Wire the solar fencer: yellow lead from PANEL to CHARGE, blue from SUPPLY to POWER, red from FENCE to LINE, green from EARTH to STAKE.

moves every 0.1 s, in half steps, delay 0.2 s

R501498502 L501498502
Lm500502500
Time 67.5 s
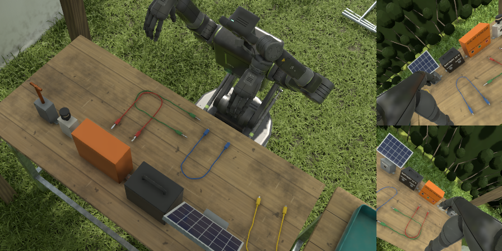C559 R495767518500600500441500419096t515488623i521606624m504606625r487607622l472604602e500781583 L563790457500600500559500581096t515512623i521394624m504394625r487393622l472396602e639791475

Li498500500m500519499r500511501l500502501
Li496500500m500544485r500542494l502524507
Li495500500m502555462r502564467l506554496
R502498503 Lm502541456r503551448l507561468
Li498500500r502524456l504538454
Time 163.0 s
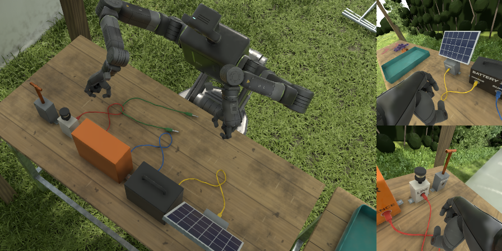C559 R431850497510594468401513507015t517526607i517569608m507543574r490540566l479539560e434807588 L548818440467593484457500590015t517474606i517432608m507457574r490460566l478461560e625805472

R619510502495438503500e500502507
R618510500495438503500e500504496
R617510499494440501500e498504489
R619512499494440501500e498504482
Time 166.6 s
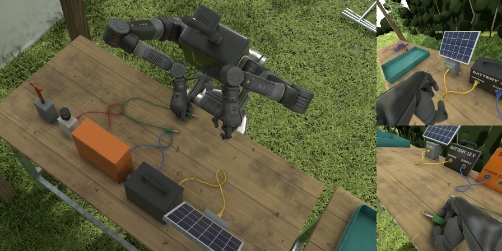C559 R524881497536593490472500404014t517526606i517567608m507543574r490540566l479539560e443814555 L548818440467593484457500590015t517474606i517432608m507457574r490460566l478461560e625805472

Rt500502500i501495500
R499496503t500501500i501495500
Rt500502500i500495500
Rt500503500i500495500
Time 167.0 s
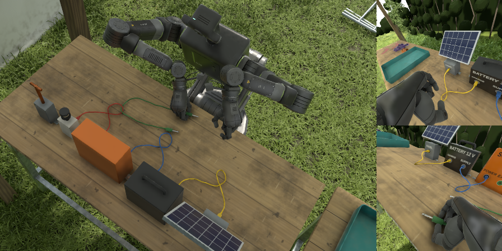C559 R524880496536593490471500404006t517531606i518561608m507543574r490540566l479539560e444813555 L548818440467593484457500590015t517474606i517432608m507457574r490460566l478461560e625805472

Rt500502500i500499500
Rt501508496i502491495m500500499r500500499l500500498
Rt502517490i504483488m500500497r500500497
R501492502t503523484i505478482l501500497
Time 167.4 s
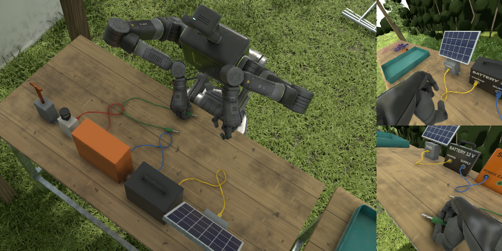C559 R524880496536593489471500404003t517532607i518558609m507543574r490540566l479539560e444813555 L548818440467593484457500590015t517474606i517432608m507457574r490460566l478461560e625805472

R501480502t503522486m500500497r500500497
R498460501500502500500t503524485i506477483m500500497r500500497l501501497
R493438500500506500500t502520488i504479486m500500497r500500497
R478430490500518500500t502516491i504483489m500500497r500500497l500500498
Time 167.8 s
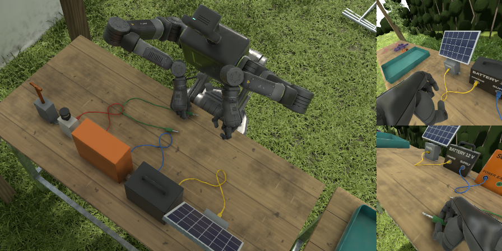C559 R524878496536593490471501404001t518534606i519557608m507544571r490540563l479539557e444812556 L548818440467593484457500590015t517474606i517432608m507457574r490460566l478461560e625805472

R454438475502536499500t501511494i503486492m500500497r500500497l500500498e509464525
R436458464505552497500t501510494i503487492m500500497l500500498e512470516
R428476460505558497500m500500497r500501497l500501498e515478502
R427488458505560497500t501512493i503486491m500500497l500501498
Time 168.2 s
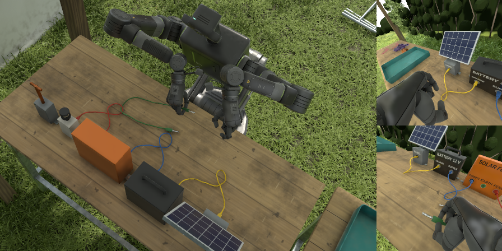C559 R517866492534593484454502411001t518534606i518557609m507544567r490540559l479540554e445805561 L548818440466593484457500590015t517474606i517432608m507457574r490460566l478461560e625805472

R427488458502560496500t501514493i503485490m500501498
R427492458502562496500t502516491i504483488r500501499l500501499
R427490458502562496500m500501499l500501499
R427490458502560496500t502518489i504481486r499502499
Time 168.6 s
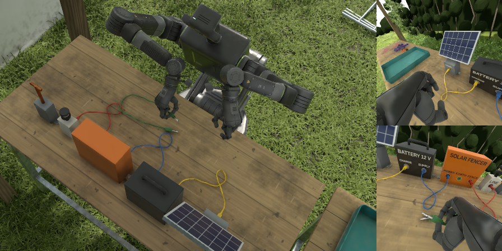C559 R502863483528592474422506438001t518534606i519557609m507544563r490541557l478541552e448802561 L548818440467593484457500590015t517474606i517432608m507457574r490460566l478461560e625805472

R430490459502560496500e525496473
R428492460502560496500t501514492i503484489m500501499l500501499e528498469
R428494460500562496500t501511495i503487492r500501499e528502466
R429500464500560496500
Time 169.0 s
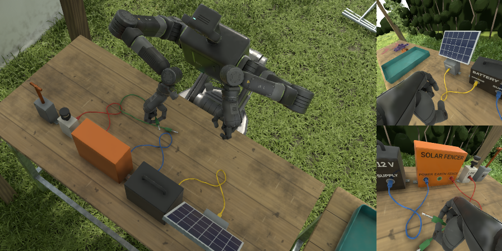C559 R487862473518592466403510477002t518534606i518557608m507545563r490542556l478542551e452802556 L548818440467593484457500590015t517474606i517432608m507457574r490460566l478461560e625805472

R427506470500560496500r500501500
R426514480499560494500
R425526490497562495500
R430530489498556497500
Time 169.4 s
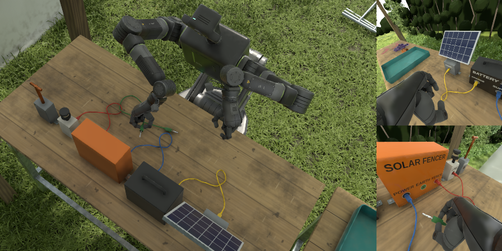C559 R472862466506592461403514519002t518534606i518557609m507546562r490543555l478542550e457803549 L548818440467593484457500590015t517474606i517432608m507457574r490460566l478461560e625805472

R436526481498544497500
R449516475499532498500
R465506474500518500500
R480500479498508501500
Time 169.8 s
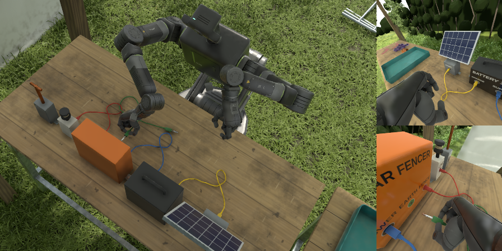C559 R458868462494591460416517552002t518534606i518557609m507546562r490544555l478542550e458809543 L548818440467593484457500590015t517474606i517432608m507457574r490460566l478461560e625805472

R488498488
R494496494
hold
R498498501
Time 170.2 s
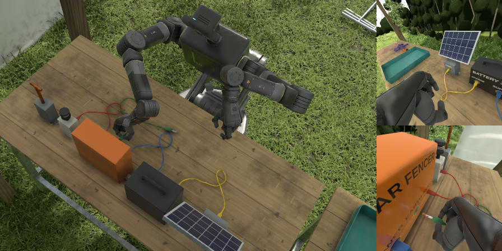C559 R454869458492591460419517557002t518534606i518557609m507546562r490544555l478542550e460813539 L548818440467593484457500590015t517474606i517432608m507457574r490460566l478461560e625805472

hold
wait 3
R494496499505500497500
R491496494511500491500
R491498494513498490500
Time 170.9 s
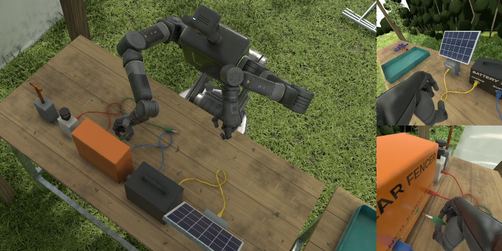C559 R453869457492591460419517556002t518534606i518557609m507546562r490544555l478542550e461813538 L548818440467593484457500590015t517474606i517432608m507457574r490460566l478461560e625805472

R495498496509498492500
R492496495505500497500
R493496493
R493498493
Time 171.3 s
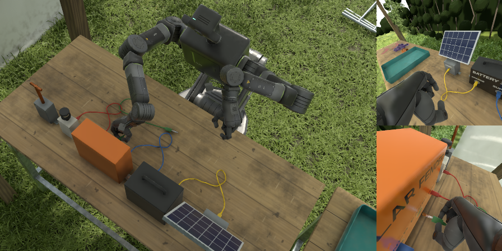C559 R452869456497594467420518557002t518534606i518557609m507546562r490544555l478542550e463816535 L548818440467593484457500590015t517474606i517432608m507457574r490460566l478461560e625805472

R493498493
hold
hold
hold
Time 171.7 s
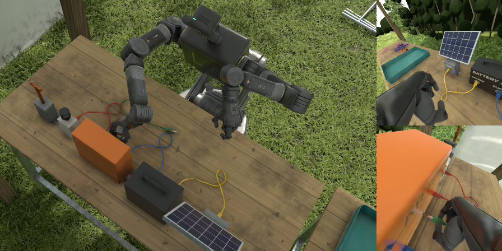C559 R451868454497595468420517558002t518534606i518557609m507546562r490544555l478542550e465817533 L548818440467593484457500590015t517474606i517432608m507457574r490460566l478461560e625805472

R494498499
R491496494
R491498489
R491498489
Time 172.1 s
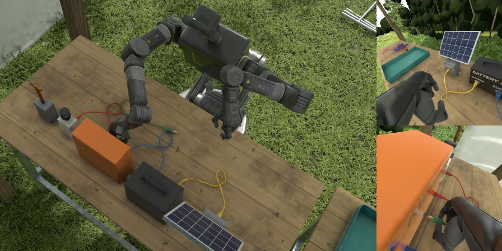C559 R450868453497595468420517558002t517534606i518557609m507546562r490544555l478542550e466818533 L548818440467593484457500590015t517474606i517432608m507457574r490460566l478461560e625805472

R491498489t501512494i503485490m500499501l501499501
R490498487t502514493i504483488e512522485
R490498487t502517491i504481486e510526486
R490498487t503519489i505479484e512524485
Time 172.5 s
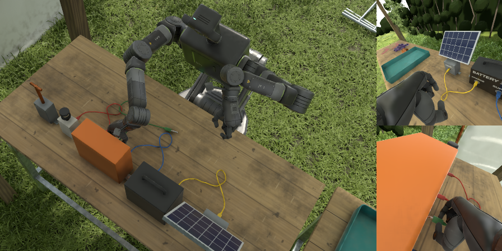C559 R448868451497595468420517558002t517534606i519557609m507545562r490544556l478542550e468821530 L548818440466593484457500590015t517474606i517432608m507457574r490460566l478461560e625805472

R489498486t504521488i505477482e517524485
R487498482t505523486i506476480
R486498481t506524484i506476481
R488498484
